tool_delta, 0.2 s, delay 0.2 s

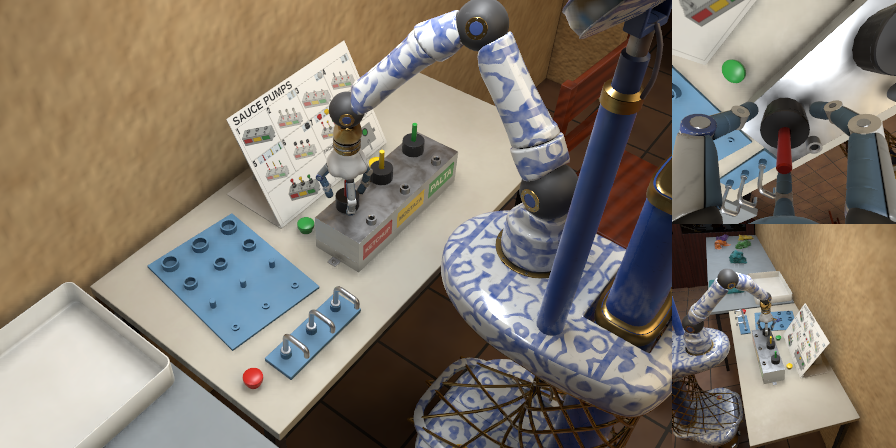R 10 1217 1257, 0 100 1, 94 0 -35, 66, tips 0 -41 146, 36 20 146, -35 21 147. Base. Camera 2153, -1 72 69, 100 1 0

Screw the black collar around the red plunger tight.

R500500500500500498497t500502501i498499501m503498500 B500500500
